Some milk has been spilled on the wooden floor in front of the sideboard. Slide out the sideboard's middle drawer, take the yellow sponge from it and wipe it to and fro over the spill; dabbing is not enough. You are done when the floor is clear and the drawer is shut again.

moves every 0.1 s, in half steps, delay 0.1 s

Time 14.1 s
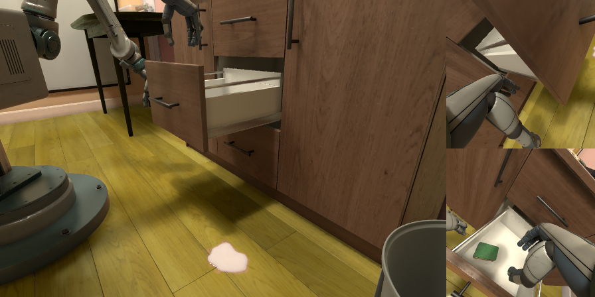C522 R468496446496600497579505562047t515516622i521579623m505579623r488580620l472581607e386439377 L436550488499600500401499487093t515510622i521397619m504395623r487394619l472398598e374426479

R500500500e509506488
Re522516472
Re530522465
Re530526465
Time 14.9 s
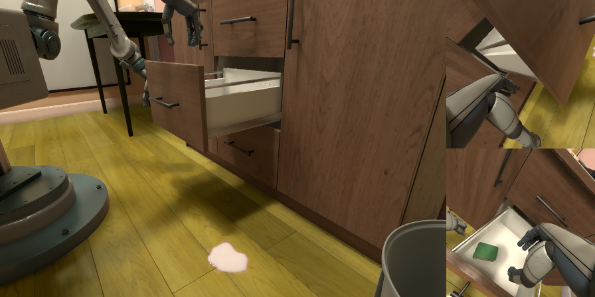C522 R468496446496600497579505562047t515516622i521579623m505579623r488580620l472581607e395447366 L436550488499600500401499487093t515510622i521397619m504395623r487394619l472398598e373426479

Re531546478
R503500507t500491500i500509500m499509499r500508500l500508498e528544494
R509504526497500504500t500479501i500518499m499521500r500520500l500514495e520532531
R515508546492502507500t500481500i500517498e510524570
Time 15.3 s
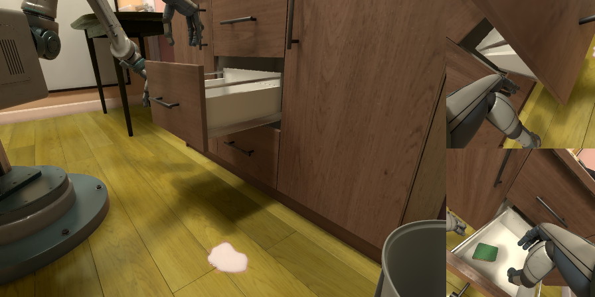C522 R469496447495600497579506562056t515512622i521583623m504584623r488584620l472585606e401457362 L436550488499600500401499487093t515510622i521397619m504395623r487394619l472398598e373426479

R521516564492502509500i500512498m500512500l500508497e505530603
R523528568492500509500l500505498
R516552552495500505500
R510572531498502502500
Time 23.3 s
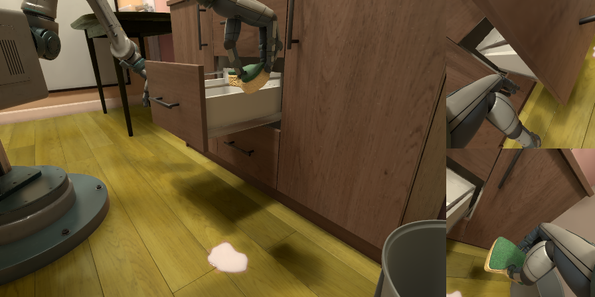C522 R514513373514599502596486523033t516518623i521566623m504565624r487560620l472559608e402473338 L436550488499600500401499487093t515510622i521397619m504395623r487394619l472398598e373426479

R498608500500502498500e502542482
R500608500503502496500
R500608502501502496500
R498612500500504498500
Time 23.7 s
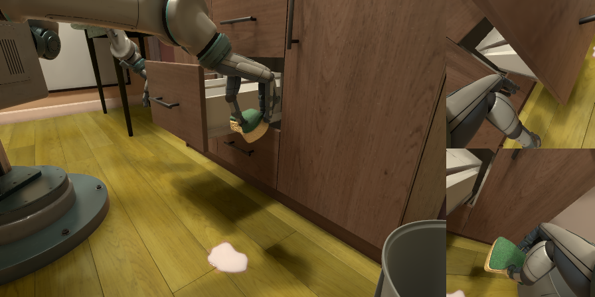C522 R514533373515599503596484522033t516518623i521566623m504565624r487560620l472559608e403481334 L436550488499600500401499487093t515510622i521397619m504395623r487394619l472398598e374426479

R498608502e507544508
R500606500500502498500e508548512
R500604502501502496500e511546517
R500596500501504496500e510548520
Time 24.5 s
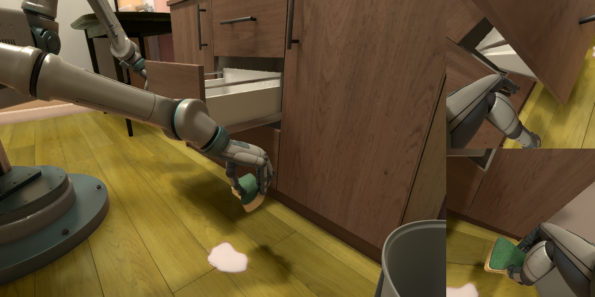C522 R513575373518598503597482518033t516518623i521566623m504565624r487560620l472559608e406499340 L436550488499600500401499487093t515510622i521397619m504395623r487394619l472398598e374425479

hold
hold
hold
R500504498e500506500 L500506500e498508498
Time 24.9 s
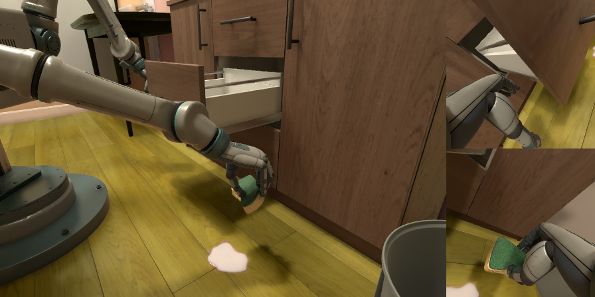C522 R513575373518598503597481518033t516518623i521566623m504565624r487560620l472559608e406499340 L436550488499600500401499487093t515510622i521397619m504395623r487394619l472398598e374425479

R500516498e500516500 L500516500e498518498
R500528500e500528500 L500528500e498528500
R500536502e500538500 L500536500e500536500
R500546500e500544502 L500546500e506544501
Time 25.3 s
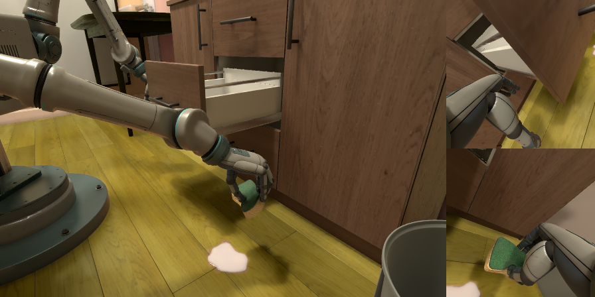C522 R513580373518598503597481518033t516518623i521566623m504565624r487560620l472559608e406502340 L436554488499600500401499487093t515510622i521397619m504395623r487394619l472398598e374429479

R500552498e501546504 L500552500e512546500
R500546500e502544502 L500546500e506544499
R500540500e500540500 L500540500e500540500
R500538500e500540500 L500538500e498540500
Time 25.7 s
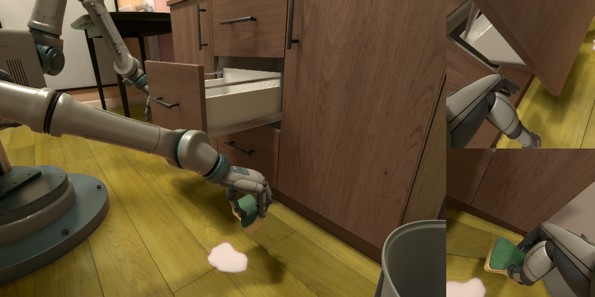C522 R513590373518598503597481518033t516518623i521566623m504565624r487560620l472559608e406512341 L436565488499600500401499487093t515510622i521397619m504395623r487394619l472398598e376439479

R500540500e500540500 L500540500e500540500
R500538500e500540500 L500538500e498540500
R500540500e500540500 L500540500e498540500
R500542500e500542500 L500542500e500542500
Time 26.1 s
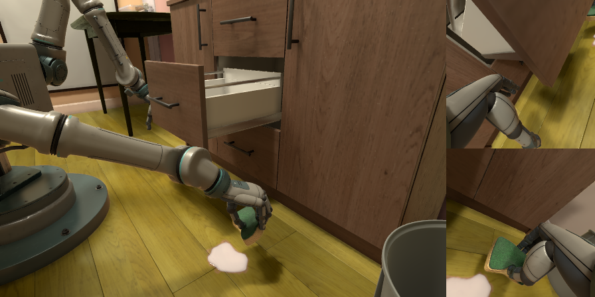C522 R513599373518598503597481518033t516518623i521566623m504565624r487560620l472559608e406521340 L436573488499600500401499487093t515510622i521397619m504395623r487394619l472398598e375447479

R500542500e500542500 L500542500e500542500
R500540500e500542500 L500540500e500540500
R500540500e500540500 L500540500e500540500
R500540500e500540500 L500540500e500540500
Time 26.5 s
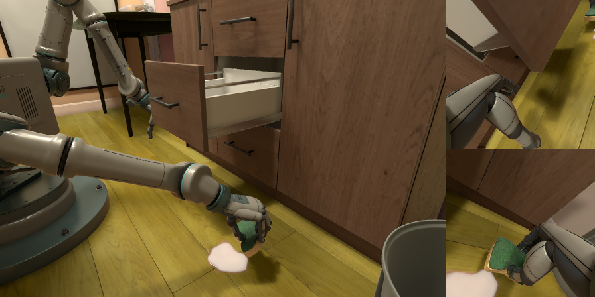C522 R513608373518598503597482518033t516518623i521566623m504565624r487560620l472559608e406531340 L436583488499600500401499487093t515510622i521397619m504395623r487394619l472398598e375457479

R500540500e500542500 L500542500e500542500
R500540500e500540500 L500540500e498540500
R500540500e500540500 L500540500e500540500
R500538500e500538500 L500538500e496538501
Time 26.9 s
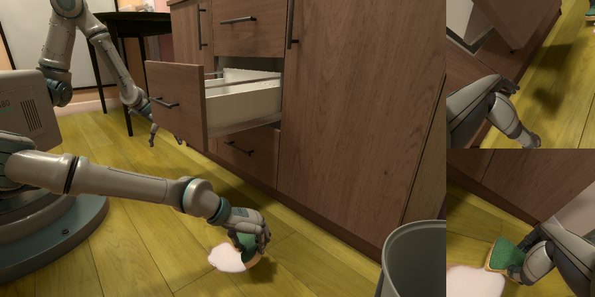C522 R513617373518598503597481518033t516518623i521566623m504565624r487560620l472559608e406539340 L436592488499600500401499487093t515510622i521397619m504395623r487394619l472398598e375466479

R500528500e499534496 L500528500e485534501
R500516500e499522496 L500516500e486524499
hold
hold
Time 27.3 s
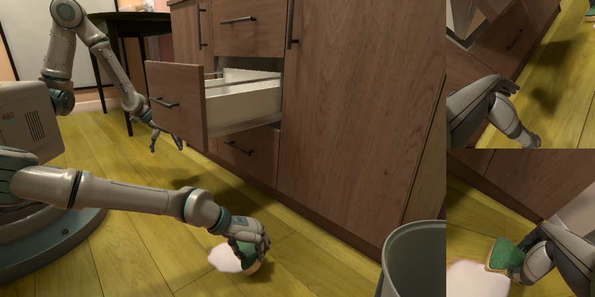C522 R513622373518598503597481518033t516518623i521566623m504565624r487560620l472559608e406546340 L436597488499600500401499487093t515510622i521397619m504395623r487394619l472398598e373473479

hold
hold
L500502500
R500502502
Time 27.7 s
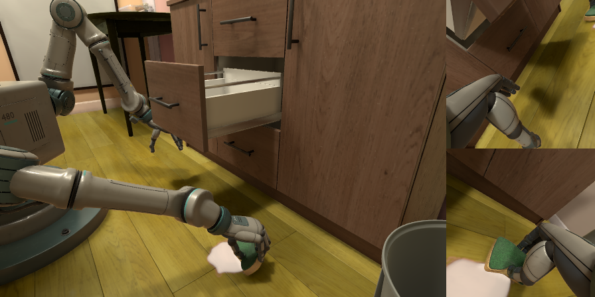C522 R513622373518598503597481518033t516518623i521566623m504565624r487560620l472559608e406546340 L436597488499600500401499487093t515510622i521397619m504395623r487394619l472398598e373473479

R502506502
R501510504502500500500
R501512504
R501512504
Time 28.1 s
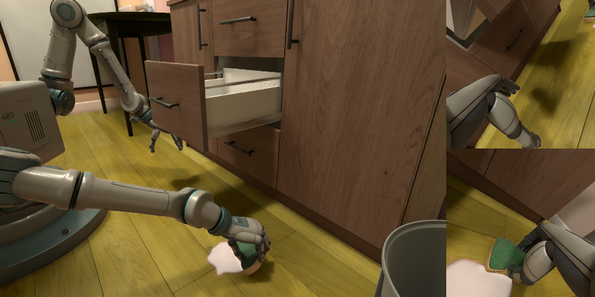C522 R513623374518598504597481518032t516518623i521566623m504565624r487560620l472559608e406547340 L436597488499600500401499487093t515510622i521397619m504395623r487394619l472398598e374473479

R500500500
hold
L500500500
hold
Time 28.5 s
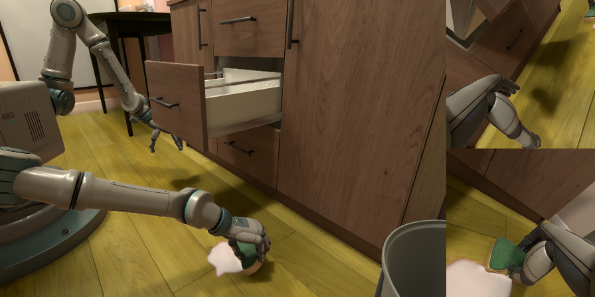C522 R514624374518598504597482518032t516518623i521566623m504565624r487560620l472559608e406547341 L436597488499600500401499487093t515510622i521397619m504395623r487394619l472398598e374473479

hold
hold
R500502500
R500504502t499505499i500501500m500501499r501502500l499505500
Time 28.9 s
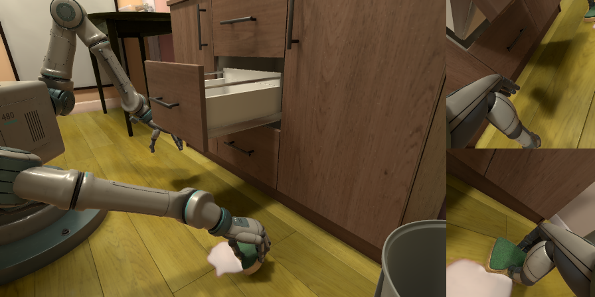C522 R514624374518598504597482518032t516518623i521566623m504565624r487560620l472559608e406547341 L436597488499600500401499487093t515510622i521397619m504395623r487394619l472398598e374473479

R500506502t499498500i500510501m500511500r501511501l499514500
R500508500500502502500t499492499i500518500m500515499r501522500l499521499
R502512500499502504500t500493499i500517499m501516499l500518498
R502512502499500504500t500495499i500512499m501513498r501514498l501512498
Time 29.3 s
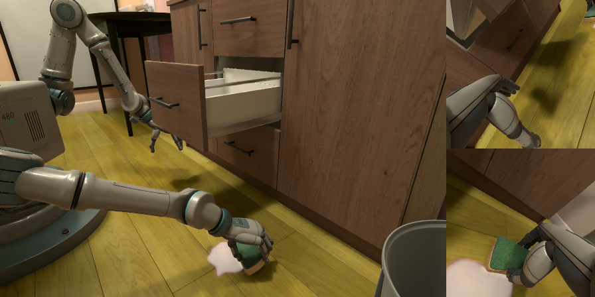C522 R514625374517598503597483517053t515511623i521579624m503579624r487576621l471576608e406548341 L436597488499600500401499487093t515510622i521397619m504395623r487394619l472398598e374473479

R502512502499500504500t500497499i500504499m501509498r500509498l501509498
R502510502497500504500r500504499
Rt500501500i500501500m500501500r500498500l500501500
R500502500500500500500t501511500i500497501m500495501
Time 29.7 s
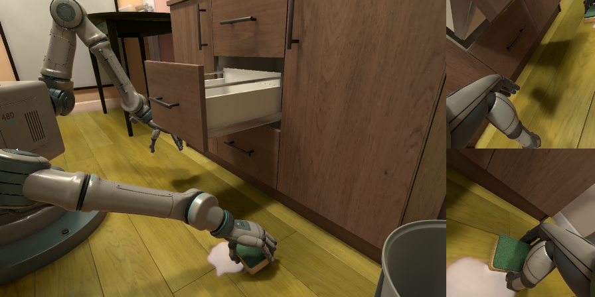C522 R514627375514599502597486518066t515507621i521586623m504591622r488587619l472587605e407550344 L436597488499600500401499487093t515510622i521397619m504395623r487394619l472398598e374473479

Rt501521498i500491501m500492501
Rt502527495i500487501m500490500
Rt501521496r500498500l500499500
R500504500t501513498i500494500r500497500l500498500
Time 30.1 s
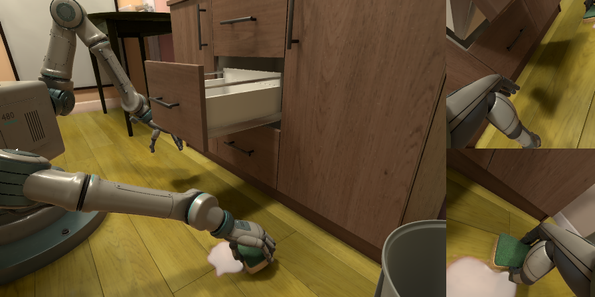C522 R514627374514599502597486517045t516522621i521581624m504584623r488584619l472585606e407550344 L436597488499600500401499487093t515510622i521397619m504395623r487394619l472398598e374473479

R500508500t500503500i500498500m500497500
R500512500t499497501i500501500m500499500r500497500l500498501
R500512500t499496500i500502499r500497500l500498501
R500498500t499496500r500496500l500498501
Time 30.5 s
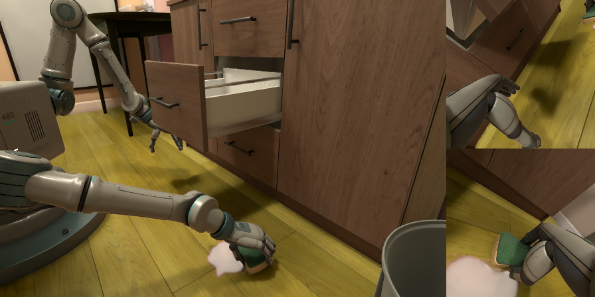C522 R514628374514599503597485517046t516521621i521581624m504584623r488582619l472583606e407551345 L436597488499600500401499487093t515510622i521397619m504395623r487394619l472398598e374473479

hold
Rt500501500i500498500m500497500r500496500l500498500
Ri500497500m500496500r500496500l500498500
hold
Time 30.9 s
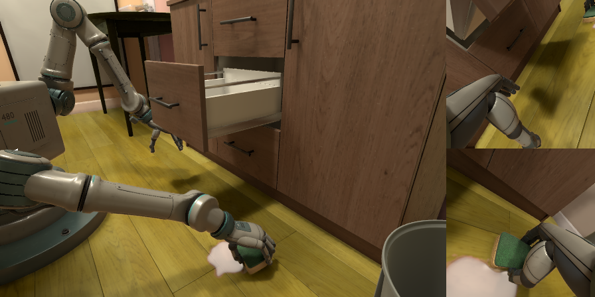C522 R514628374514599503597486517052t516516621i521583623m504584623r488580620l472580607e407551345 L436597488499600500401499487093t515510622i521397619m504395623r487394619l472398598e374473479

hold
Ri500499500m500498500r500498500l501498501
Rt499499501i500502501m500501500r500503500l501502500
R500502500t499492501i500506500m500506500r500509500l500508498
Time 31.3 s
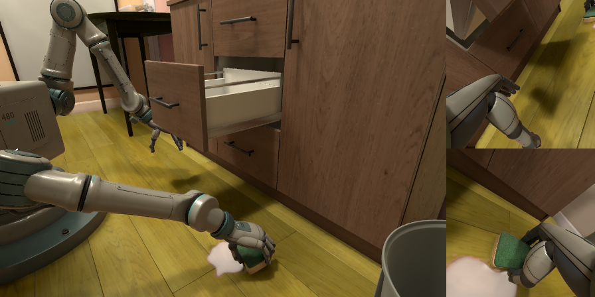C522 R514628374514599502597486517051t516516622i521582623m504583623r488579620l473578607e407551345 L436597488499600500401499487093t515510622i521397619m504395623r487394619l472398598e374473479

Rt499489500i500508499m500508499r500511500l500510497
Rt500490500m500507500r500510500l500509497
Rt500491499i500505499r500505500l499506498
Rt500492499i500501500m500501500
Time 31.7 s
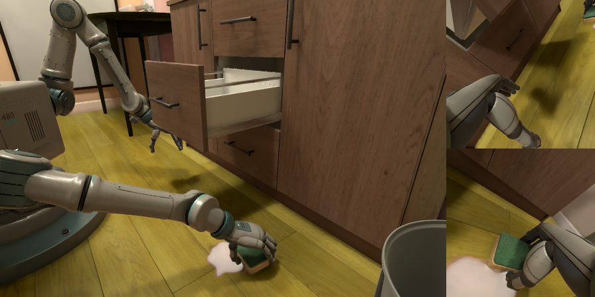C522 R514628374514599502597486517068t515508622i521590623m504591623r487591620l473589604e407551345 L436597488499600500401499487093t515510622i521397619m504395623r487394619l472398598e374473479

Rt500493499
Rt500494500l500501500
Rm500499500
R500504500
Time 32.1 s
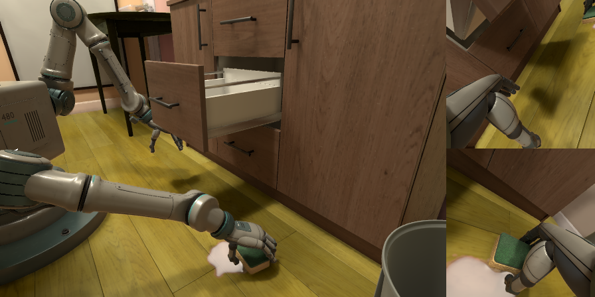C522 R514628374514599502597486517073t515503621i521591622m504592623r487592620l472592603e407551345 L436597488499600500401499487093t515510622i521397619m504395623r487394619l472398598e374473479

R500508500
R500500500
Rt500497500
Rt500498500
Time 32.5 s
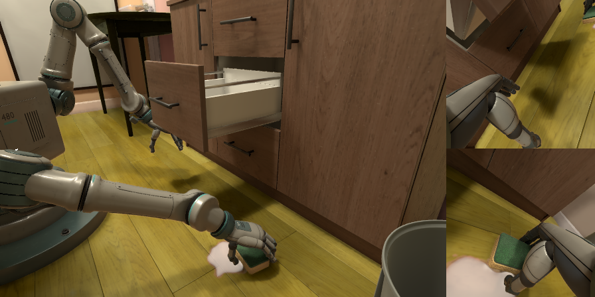C522 R514628374514599502597486517075t515501622i521591622m504591623r487592620l472592603e407551345 L436597488499600500401499487093t515510622i521397619m504395623r487394619l472398598e374473479

hold
Rt500500501
R500502500t500501501
Rt500502500i500496500m500496500r500498500l500497501
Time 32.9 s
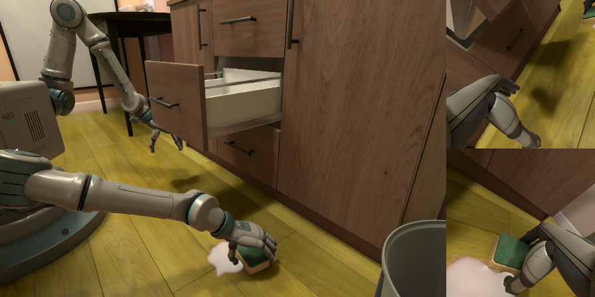C522 R514628374514599502597486517075t515501622i521591622m504591623r487592620l472592603e407551345 L436597488499600500401499487093t515510622i521397619m504395623r487394619l472398598e374473479

R499500504500496502500t500511500i500488501m500488500r500489500l500490503
R498498508499492504500t500512500i500486500m500488500
R500496510499492504500t500511500i500487500m500488500r500490500l500492502
R500498510499494504500t500508500m500495500r500490500l501492502
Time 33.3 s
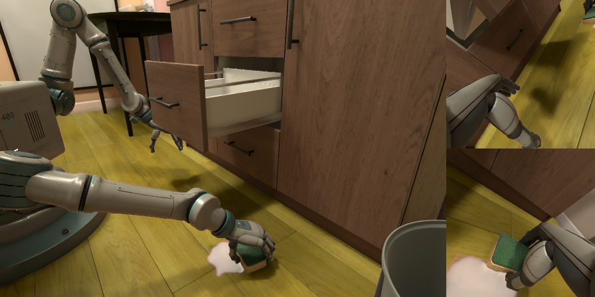C522 R513627375512599503597487520059t515508622i521581623m504583623r487584620l472584606e407551345 L436597488499600500401499487093t515510622i521397619m504395623r487394619l472398598e374473479

Rt500508500m500494500r500495500
R500500502500498502500t500502500m500497500r500492499l500493501
Rt501521496i500487498m500491498r500492499l500494501
Rt502538489i500477496m500486497r500491500l500494500
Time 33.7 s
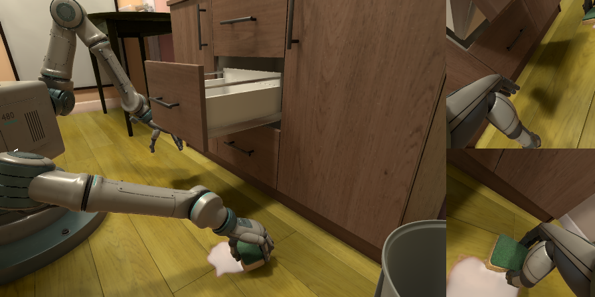C522 R513627377510599502597490523051t516510623i521575623m504577623r487575620l473575608e407552346 L436597488499600500401499487093t515510622i521397619m504395623r487394619l472398598e374473479

Rt503545484i499474494m500484496r500493500l500495500
Ri499477494m500486496r500493500l500495500
Rt501525490i499481495m500488497r500491499l500493500
Rt500514496i500485497m500491499r500490499l500493500
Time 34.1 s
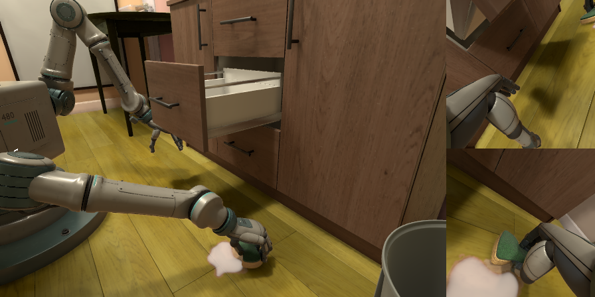C522 R513627377510599502597490524018t518532618i520564622m504567621r487569620l473569608e407552346 L436597488499600500401499487093t515510622i521397619m504395623r487394619l472398598e374473479

Rt499508498i501488498m500493500r501491499l500493500
Rt498508498r501492500l500494500
Rt497508498i501490498m501494499r501492500l500495500
Rt497507498i500492498m501495499
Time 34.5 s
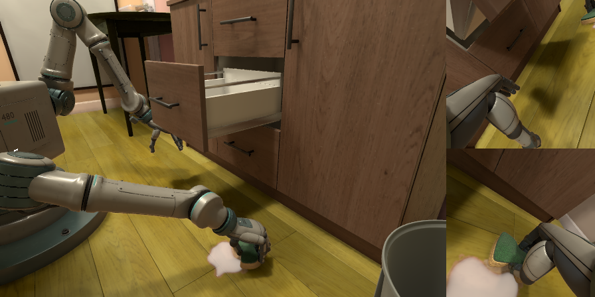C522 R513627377510599502597490523022t518525621i521562623m503563623r487561620l472559608e407552346 L436597488499600500401499487093t515510622i521397619m504395623r487394619l472398598e374473479

Rt497507499i500494499m500496500
Rt498507499l500499500
Rt498507499i500495499m500497499
Ri500495499l500499500
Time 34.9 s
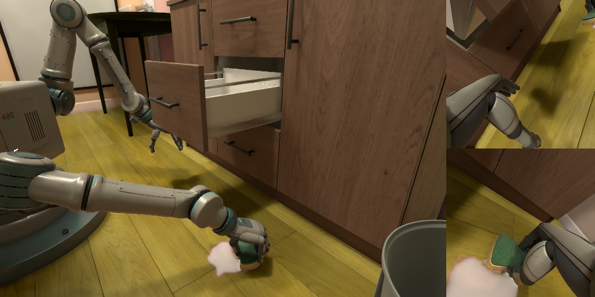C522 R513627377510599502597490523028t517519623i521562623m503562624r487559621l472557607e407552346 L436597488499600500401499487093t515510622i521397619m504395623r487394619l472398598e374473479

Rt498509498r500495498
R498500500500502498500t498509498i500496499m500498499
R492502498501506494500
R485504495502512490500t498509499
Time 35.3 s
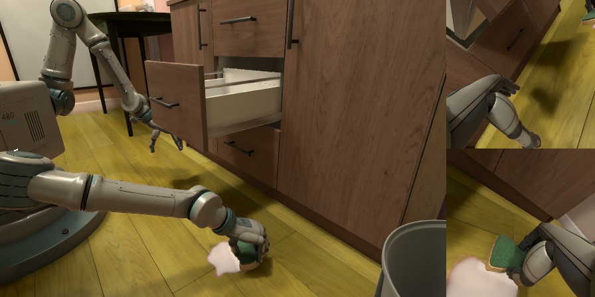C522 R513627377511599502597488522031t517516623i521562623m504562623r487557620l472556607e407552346 L436597488499600500401499487093t515510622i521397619m504395623r487394619l472398598e374473479

R462504488502508492500r501497499
R437504481e479452436
R426504481e468472426
R426504481r500497499
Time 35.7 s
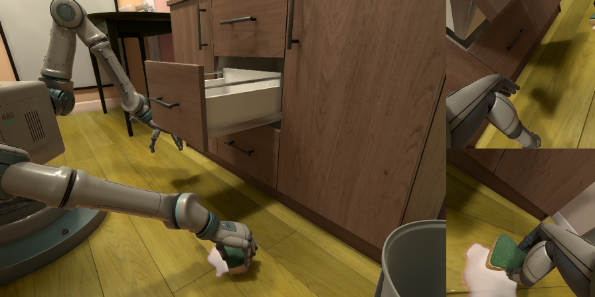C522 R504627374516599502597484518032t517516623i521562623m504562623r487558620l472556607e405543337 L436597488499600500401499487093t515510622i521397619m504395623r487394619l472398598e374473479

R428502481
R434502482
R488502489
R552504496
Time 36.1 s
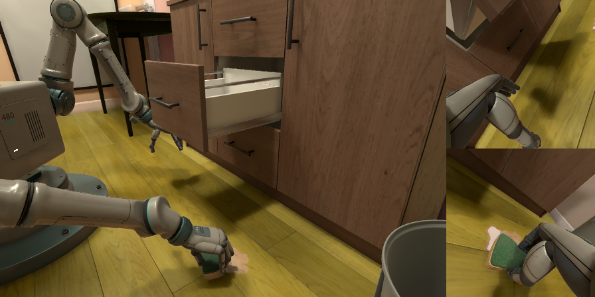C522 R490627370516599503597484518032t517516623i521562623m504563623r487558620l472556607e397541322 L436597488499600500401499487093t515510622i521397619m504395623r487394619l472398598e373473479

R584504501
R591502505e546518585
R589500504e532550574
R585498505e520576572
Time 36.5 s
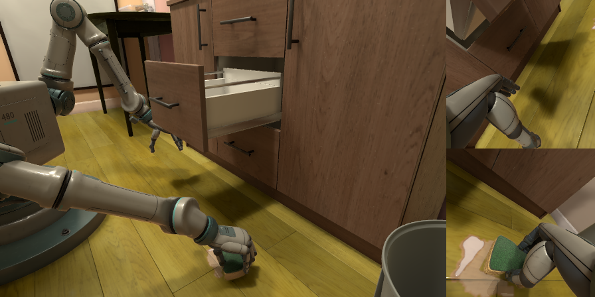C522 R507627370515599503597485518035t517512623i521561623m504562623r487558620l472556607e404541335 L436597488499600500401499487093t515510622i521397619m504395623r487394619l472398598e374473479

R560502515500502498500
R520504539
R498500561
R490502569
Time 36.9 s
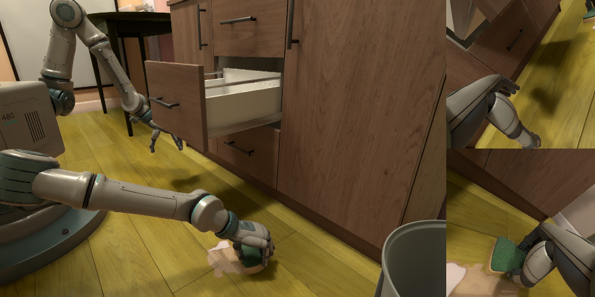C522 R516627376515599503597485518033t515513623i521561623m504562623r487558620l472556607e408552348 L436597488499600500401499487093t515510622i521397619m504395623r487394619l472398598e373473479

R489502571
R488502569
R474502554e502476509
R445502521e495450464
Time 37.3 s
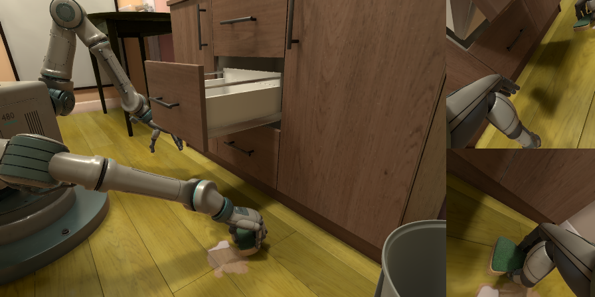C522 R514627391516599503597484518033t515514623i521561623m504562623r487558620l472556607e410548355 L436597488499600500401499487093t515510622i521397619m504395623r487394619l472398598e373473479

R420502492
R410504481
R408502483i500497499
R407502485
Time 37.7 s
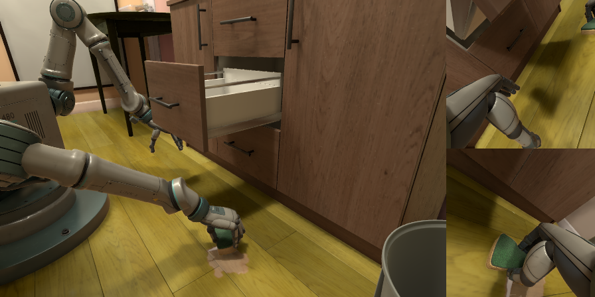C522 R497628390516599502597484518032t516515623i521562623m504562623r487558620l472556607e407537343 L436597488499600500401499487093t515510622i521397619m504395623r487394619l472398598e373473479

R438502491
R511502506
R569504521
R591502525
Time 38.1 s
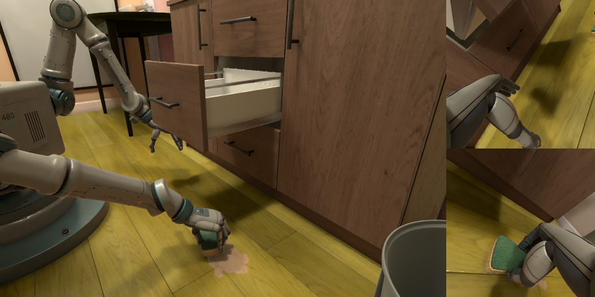C522 R491628390516599503597484517033t516514623i522562623m504562623r487558620l472556607e404536334 L436597488499600500401499487093t515510622i521397619m504395623r487394619l472398598e373473479

R595502526
R591502525e522550590
R575500522e512564572
R517500506e503504525
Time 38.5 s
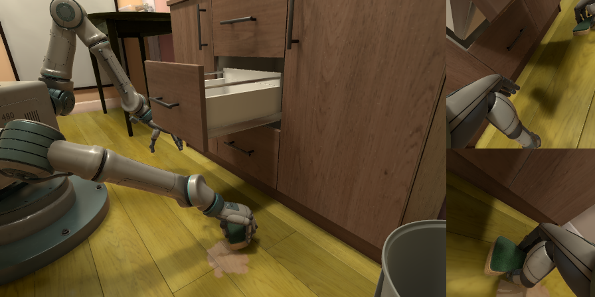C522 R510628395515599503597485518035t516512623i522562623m504562623r487558620l472556607e410541354 L436597488499600500401499487093t515510622i521397619m504395623r487394619l472398598e373473479

R453502488e497444473
R421504475e489436436
R417504479
R416502482
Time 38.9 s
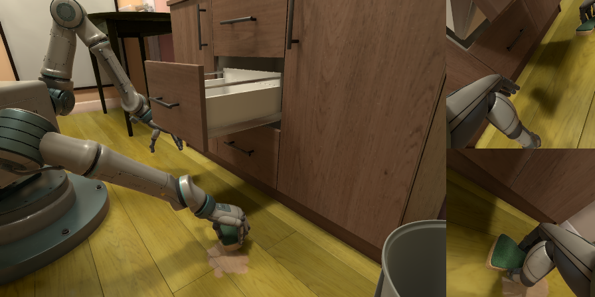C522 R501627392516599502597484518032t516515623i522563623m504563623r487558620l472556607e409536351 L436597488499600500401499487093t515510622i521397619m504395623r487394619l472398598e374473479

R416502482
R416502480
R430502481
R489502483
